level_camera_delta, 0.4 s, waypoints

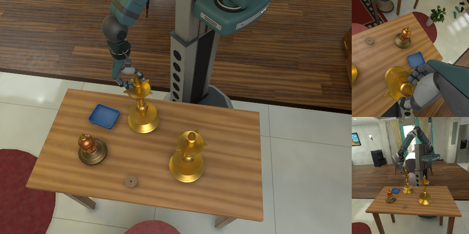R -131 742 570, 60 80 5, -80 60 -7, 43, tips 15 18 124, 21 76 125, 4 76 125. Base. Camera 1033, 2 87 49, 100 -2 0

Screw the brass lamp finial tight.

R503500498500390500499t500500500i500499500m500500500 B500500500
